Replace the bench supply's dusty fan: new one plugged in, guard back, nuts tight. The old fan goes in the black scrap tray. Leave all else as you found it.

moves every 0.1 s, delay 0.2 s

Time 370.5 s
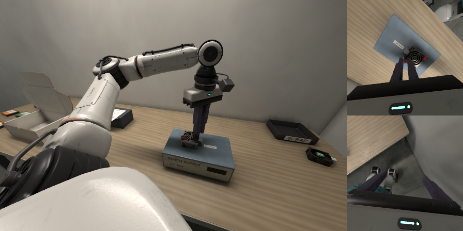C531 R610529209500600500558500419128e572485148 L522573336500600500425500434015e449520344 E554530

L500500500500447500500e499495498
L500500500500447500500
L500500500500446500500
L500500500500446500500e499494498
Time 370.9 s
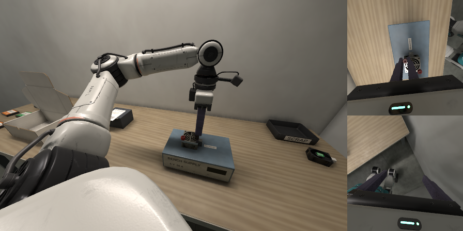C531 R610529209500600500558500419128e572485148 L522573336500600500497500400015e448518344 E554530

L500500500500447500500
L500500499500447500500
L500500499500447500500e499494497
L500500499500447500500
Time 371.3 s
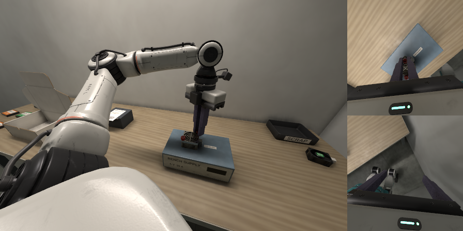C531 R610529209500600500558500419128e572485148 L522573336500600500571500430015e448517343 E554530

L500500499500446500500
L500500499500446500500e499493497
L500500499500447500500
L500500499500447500500
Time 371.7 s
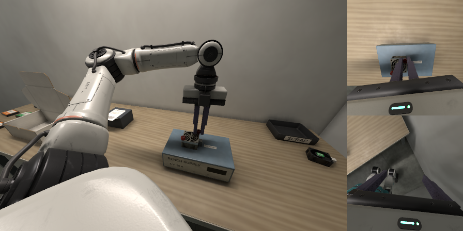C531 R610529209500600500558500419128e572485148 L522573336500600500600500505015e447513341 E554530

L500500499500447500500e500493497
L500500499500447500500
L500500499500459500500
L500500499500481500500
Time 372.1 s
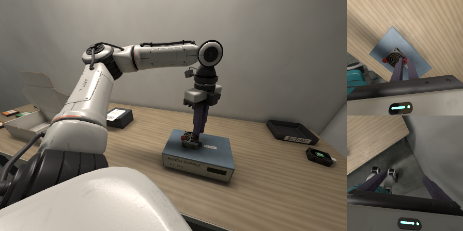C531 R610529209500600500558500419128e572485148 L522573336500600500565500576015e447511340 E554530

hold
hold
L500500499500500500510
hold
